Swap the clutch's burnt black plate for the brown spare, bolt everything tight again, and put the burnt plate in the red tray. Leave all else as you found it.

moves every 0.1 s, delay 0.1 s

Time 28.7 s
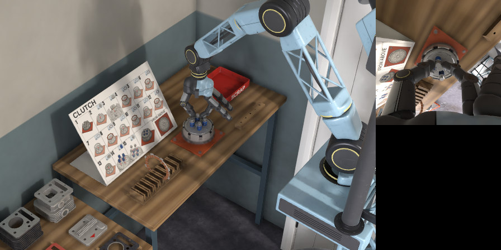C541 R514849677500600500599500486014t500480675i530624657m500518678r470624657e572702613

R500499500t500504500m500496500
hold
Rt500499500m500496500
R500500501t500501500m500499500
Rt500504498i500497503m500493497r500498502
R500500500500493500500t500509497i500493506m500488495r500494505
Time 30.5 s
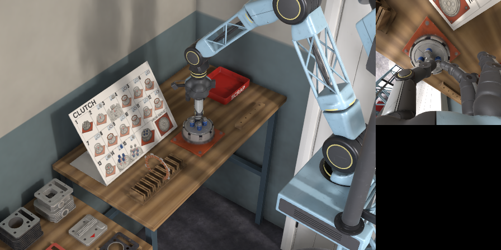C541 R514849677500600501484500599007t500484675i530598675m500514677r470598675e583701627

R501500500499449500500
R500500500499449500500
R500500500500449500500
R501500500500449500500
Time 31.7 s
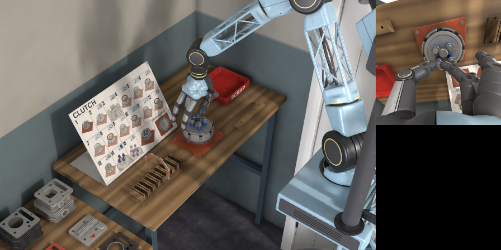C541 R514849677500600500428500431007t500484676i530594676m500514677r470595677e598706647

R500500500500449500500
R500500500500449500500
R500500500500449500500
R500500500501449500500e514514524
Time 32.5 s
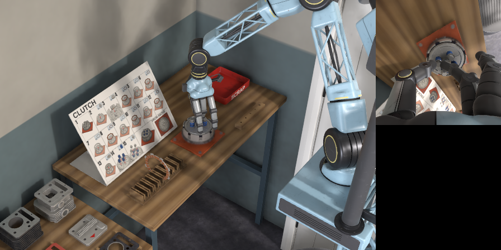C541 R514849677500600500537500407007t500484675i530594676m500514677r470595677e608713662

hold
R500499500t500505498m500494498
R500497500t500501500m500499500
R500495500t500499500m500501500
R500494500500503500500t500499500
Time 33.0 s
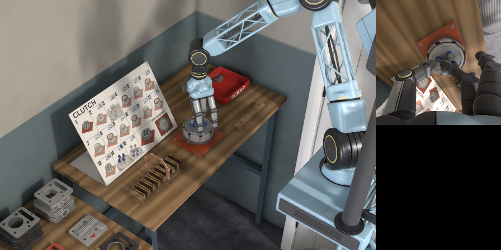C541 R514848677500600500537500407008t500483676i530594676m500515678r470595677e608713662

R500496500500520500500t500498499m500501499
R500499500500539500500t500498500i500504498r500504498
R500500499500550500500t500498500i500513493m500502500r500515492
R500500499499551500500i500520489r500517491
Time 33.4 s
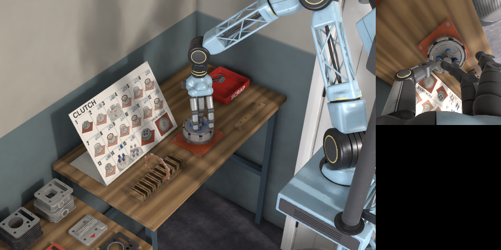C541 R514847677500600500511500401010t500482675i530595676m500516677r470595676e606711658

R500500500499551500500t500498501i500517490m500502501r500516490
R500500501500551500500i500516489r500513490
R500500500500551500500t500499500i500512491r500510492
R500500499500551500500i500508494r500510492
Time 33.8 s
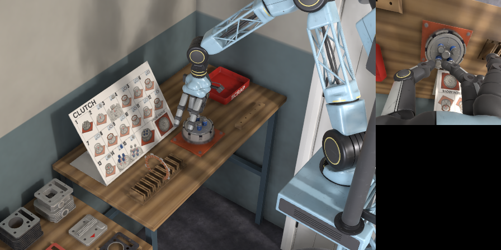C541 R514847677500600500442500418014t500480676i530615664m500517678r470614666e600706649

R501500500500551500500i500505496r500507494
R500499500500551500500
R500499500500551500500i500502498
R500500500499551500500e490497486
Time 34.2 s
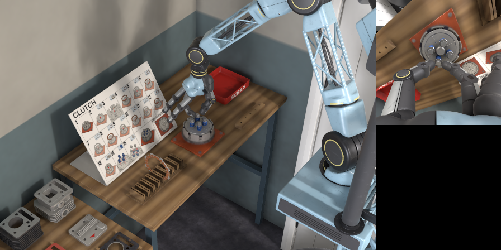C541 R514847677500600500403500477014t500480676i530623658m500518678r470623658e595703641

R500500500500551500500
R500499500500551500500
R500499499500551500500
R500500500500550500500
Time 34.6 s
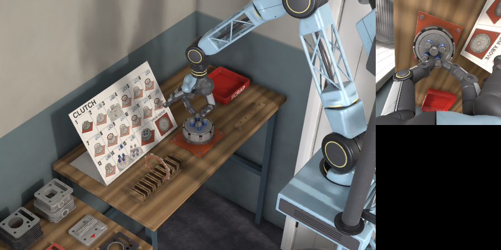C541 R514847677500600500412500548014t500480676i530624657m500518678r470624657e591702635

R501500501500549500500
R500499500500549500500
R500500500500549500500
R500500500500549500500e491499490
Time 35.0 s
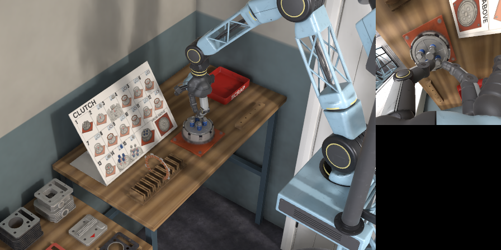C541 R514847677500600500464500593014t500480676i530624657m500518678r470624657e586701629

R500500500500549500500
R501500500500549500500
R500500499500549500500
R500500499500549500500
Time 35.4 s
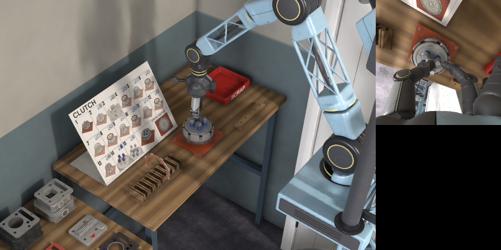C541 R514847677500600500533500594014t500480676i530624657m500518678r470624657e582700624

R500500500500549500500
R500500500500548500500
R499500500500549500500
R500501500500550500500
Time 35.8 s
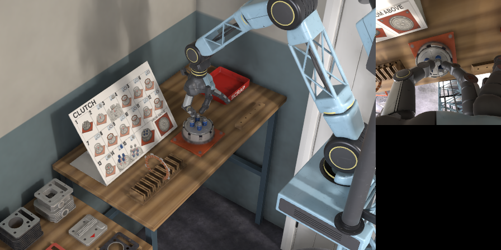C541 R514847677500600500586500551014t500480676i530624657m500518678r470624657e578701618

R500502500500550500500
R500503500500536500500
R500505500500517500500
hold
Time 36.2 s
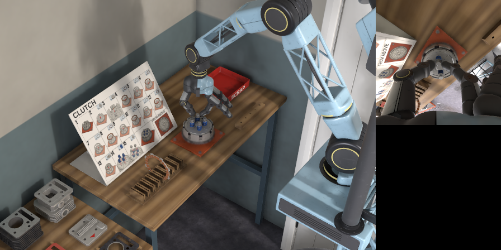C541 R514847677500600500599500489014t500480676i530624657m500518678r470624657e573702613

hold
R500500500
hold
hold
Rt500502500m500498500
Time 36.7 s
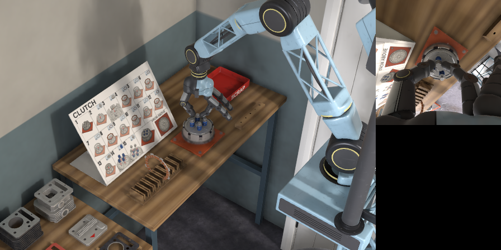C541 R514848677500600500599500486014t500480676i530624657m500518678r470624657e572702613

Rt500504500m500495500
hold
R500500500499500499500t500504500m500499500
Rt500501499i500500501m500496498
R500501500500497500500t500505498i500497503m500491496r500497503
R500500500500480501500i500494505m500489496r500494505
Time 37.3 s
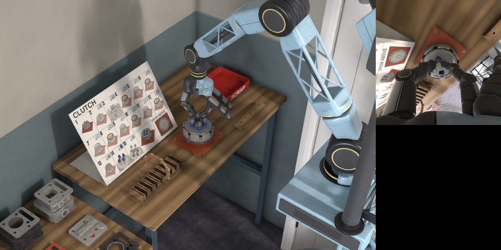C541 R514848677501600500599499486010t500483676i530625656m500516678r470624657e572702613

R500500500500461500500t500506498i500493506m500489496r500493506e512497513
R500500500500450500500t500507498i500492506m500488496r500492506
R500499500500449500500t500508497i500492506m500488495r500492506
R500499500500449500500i500492506m500487495r500492506
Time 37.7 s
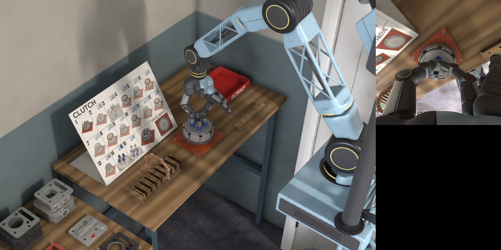C541 R514848677501600500595500530008t500483676i530618662m500514678r470618663e575702617

R500500500500449500500t500509496i500492505m500486494r500492505
R500500500500449501500i500492505r500492505
R500500500500449501500i500492505r500492505
R501499500500449500500i500492505r500492505
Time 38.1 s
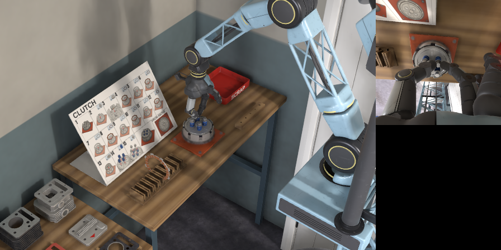C541 R514848677501600500551499586007t500484675i530608669m500514678r470608669e580701623

R500499500500449500500i500492505r500492505
R500500500500449500500i500493504r500493504
R501500500500449500500e514501518
R500500500500449500500
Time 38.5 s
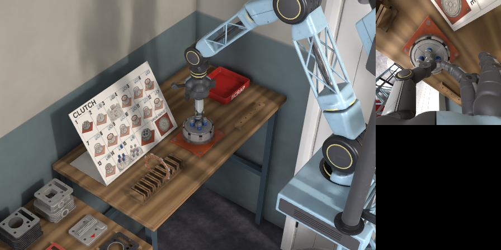C541 R514848677500600501481499598007t500484675i530599675m500514678r470599675e584701628

R500500500499449500500
R501500500499448500500
R501500500500448500500
R501500500500449500500
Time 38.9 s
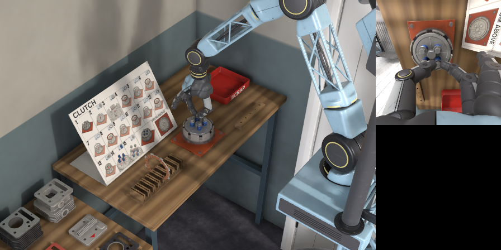C541 R514848677500600500420500561007t500484675i530597676m500514677r470597676e589702635

R500500500500449500500
R500500500500449499500
R500500500500449500500
R500500500500449500500
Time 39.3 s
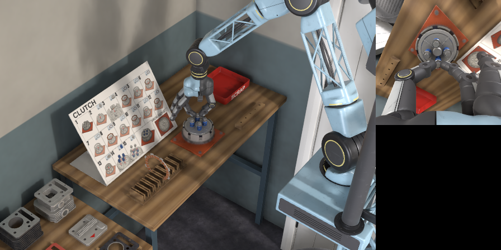C541 R514848677500600500400500492007t500484675i530597676m500514678r470597676e594703641

R501500500500449500500e514508521
R500500501500449500500
R500500501500449500500
R500500500500449500500
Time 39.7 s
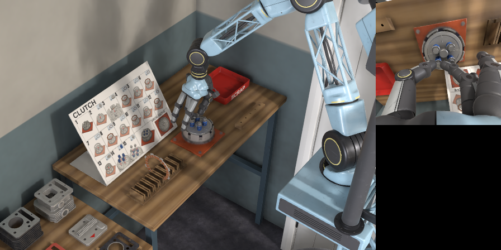C541 R514849677500600500430500428007t500483675i530597676m500514677r470597676e600706649

R500500500501449500500
R500500501501449500500
R500500500500449500500
R500500501500455500500e513514522
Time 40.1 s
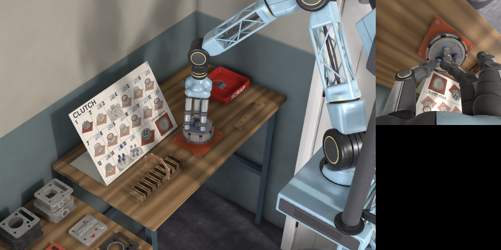C541 R514849677500600500496500400007t500484675i530597676m500514677r470597676e605710657

R500500501500473500500
R500500500501490500500
hold
hold
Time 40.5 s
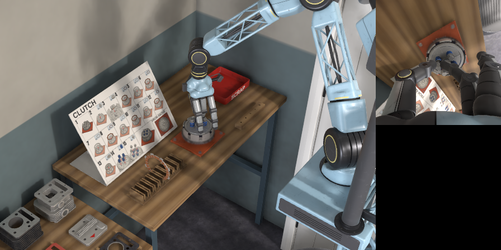C541 R514849677500600500538500407007t500484675i530597676m500514677r470597676e608714663

R500498500t500506498i500499500m500491497
R500497500t500501499i500499500m500498499
R500495500t500499500i500501500m500501500
R500495500500504500500i500501500
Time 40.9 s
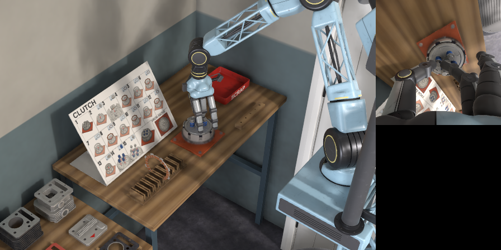C541 R514848677500600500537500407008t500484675i530596676m500515678r470597676e608714662

R500496500500520500500t500499500
R500499500499539500500t500498500m500501500
R500500500500549500500
R500500500500551500500
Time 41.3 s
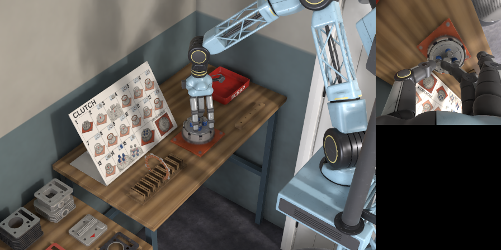C541 R514847677500600500511500401009t500482675i530598676m500515678r470597676e607711659

R500500499500551500500i500503498m500501500r500503498
R500500499500552500500
R500500500500551500500i500512493m500501500r500512493e489492483
R500499500500551500500t500499500i500516490m500501500r500516490
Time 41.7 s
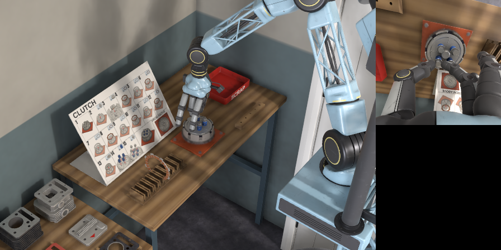C541 R514847677500600500442500418012t500481675i530599675m500517678r470599675e601706649

R501500500499551500500t500499501i500516490r500519488
R500500500499551500500i500515489m500501500r500515490
R499499500500551500500i500511491r500511492
R500499500500551500500r500505495
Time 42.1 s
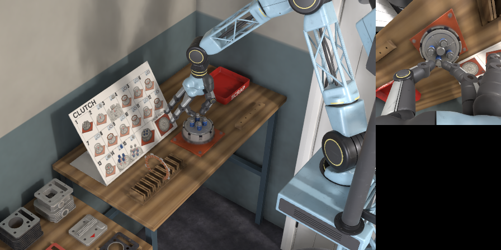C541 R514847677500600500403500477014t500480676i530617664m500517678r470619662e596704643

R500500499500551500500i500504496r500503497
R501500500500551500500
R500500500500551500500r500502498
R500499500500550500500
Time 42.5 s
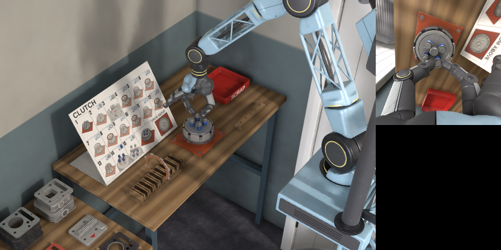C541 R514847677500600500412500548014t500480676i530624657m500518678r470623658e591702635

R500499500500549500500
R500499500500549500500e491499488
R500500500500549500500
R500500500500549500500
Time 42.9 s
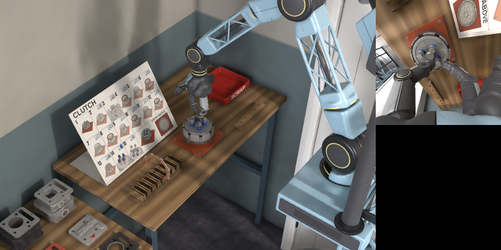C541 R514846677500600500464500593014t500480676i530624657m500518678r470624657e587701629

R500500500500548500500
R500500500500548499500
R500500500500549499500
R500500500500549500500
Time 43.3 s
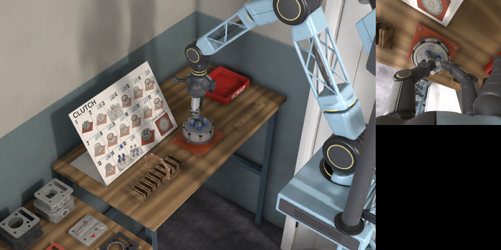C541 R514846677500600500532500595014t500480676i530624657m500518678r470625657e582700624

R500500499500549500500
R501500500500549500500
R500501500500549500500
R500501500500550500500e491502489
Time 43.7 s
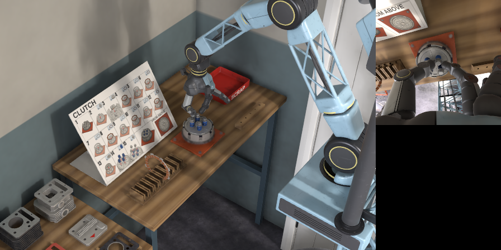C541 R514846677500600500586500551014t500480676i530624657m500518678r470625657e578701618

R500502500500550500500
R500503500500537500500
R500505500500517500500
R500504500
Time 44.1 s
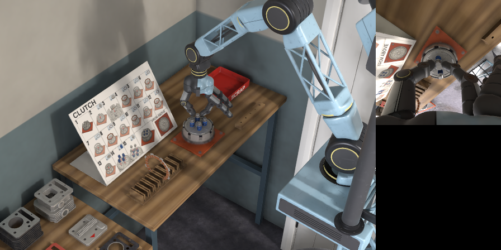C541 R514847677500600500599500489014t500480676i530624657m500518678r470625657e574702614

hold
hold
Rt500501500
Rt500505500m500496500
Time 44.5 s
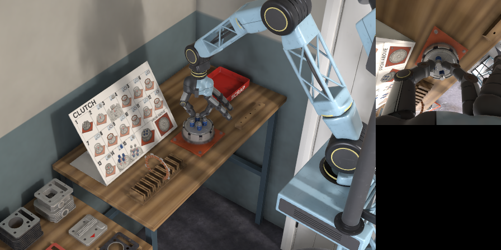C541 R514848677500600500599500486014t500480676i530624657m500518678r470625657e573702614

Rt500506500m500495500
hold
Rt500502499m500498499
R501500500500497499500t500505497i500497503m500492496r500497503
R501500500500480499500t500509496i500494505m500487494r500494505
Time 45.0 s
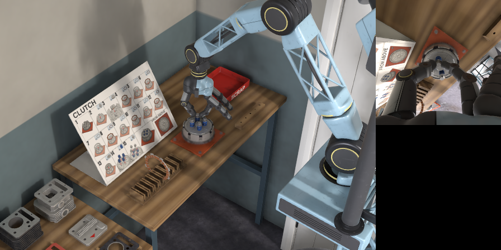C541 R514848677500600500599500486010t500483677i530624657m500516678r470625657e573702614

R500500500500462500500t500510495i500493506m500486494r500493506
R500500500500451501500t500510496i500492506r500492506
R500499499500449500500i500492506r500492506
R500499499500449500500i500492506r500492506
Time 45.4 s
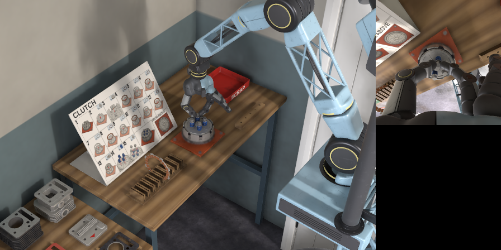C541 R514848677500600500592500538007t500484676i530616663m500514677r470617663e576702617

R500499500500450500500i500492505r500492505
R501499500500450501500i500492505r500492505
R501499500500450501500i500492505r500492505e514499517
R501499500500450500500i500492505m500487495r500492505
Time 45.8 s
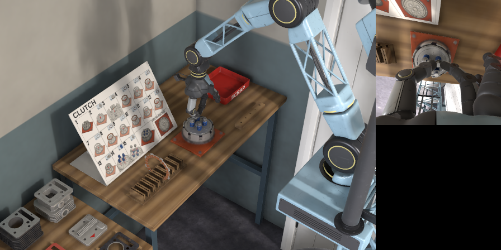C541 R514848677500600500545499589007t500484676i530607670m500514677r470607669e580701622

R500499500500449500500i500492504r500492505
R500499500500449500500i500492504r500492504
R500499500500450500500
R500499500500450500500
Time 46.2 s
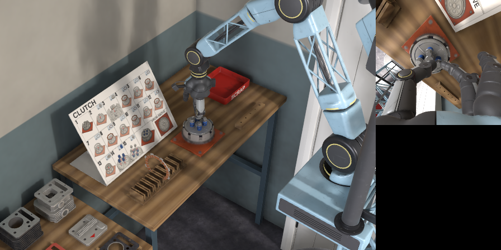C541 R514848677500600501475499597007t500484676i530598675m500514677r470598675e585701629

R501499500500450500500i500497501r500497501
R501499500499450500500
R500499500499450500500e514504519
R500500500500449500500
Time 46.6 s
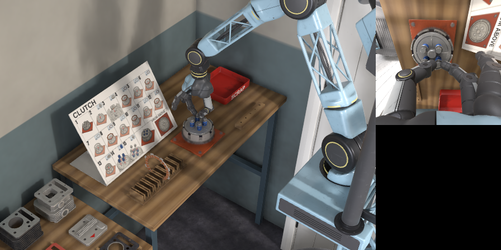C541 R514848677500600500418500557007t500484676i530594676m500515677r470595676e589702634

R501499500500449500500
R501499499500450500500
R500500499500450500500
R501500499500450500500
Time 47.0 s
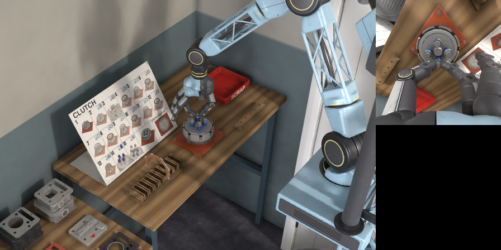C541 R514848677500600500401500489007t500484676i530594676m500515677r470594676e595703641

R501500499500449500500e514507521
R501499499500449500500
R501499499500450500500
R500500499500450499500
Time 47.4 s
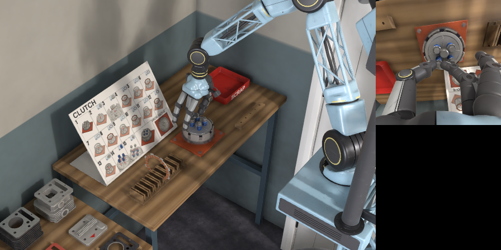C541 R514848677499600500433499426007t500484676i530594676m500514677r470594676e600706649

R500500499500450499500
R500500499500450500500
R501500499500450500500e515514523
R501501499500449500500
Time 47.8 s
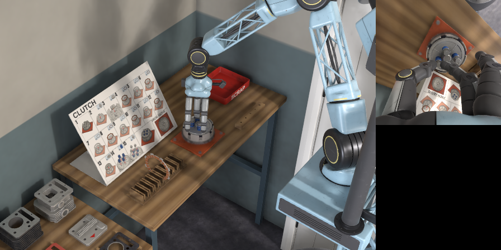C541 R514848677500600500497500400007t500484676i530594676m500514677r470594676e605710657

R500501500500449500500
R500500499500451500500
R500499499500466500500
R501498499500485500500
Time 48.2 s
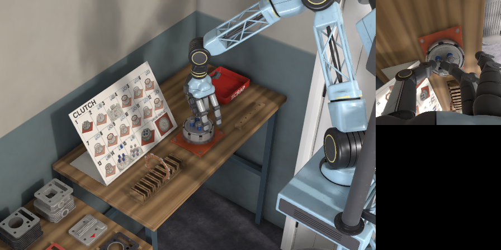C541 R514848677500600500562500422007t500484676i530594676m500514677r470594676e611716666

R501495499
R500493500
R500494501
R500495500
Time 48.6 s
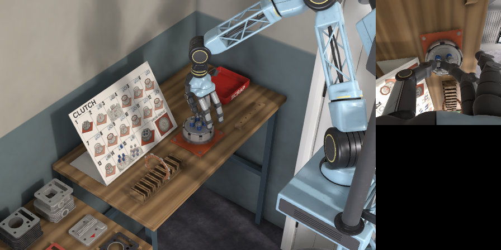C541 R514846677500600500567500426007t500484676i530594676m500514677r470594676e612717667

R500493499
R501490499500502500500
R504488499500509500500
R508487499500518500500
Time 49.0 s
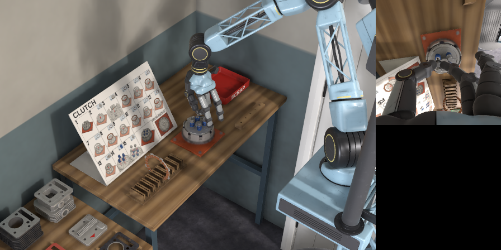C541 R514843676500600500565500424007t500484676i530594676m500514677r470594676e613715665

R516489497500530500500
R524493496499540500500
R531496495499548500500e510474468
R535498495500552500500e509474464
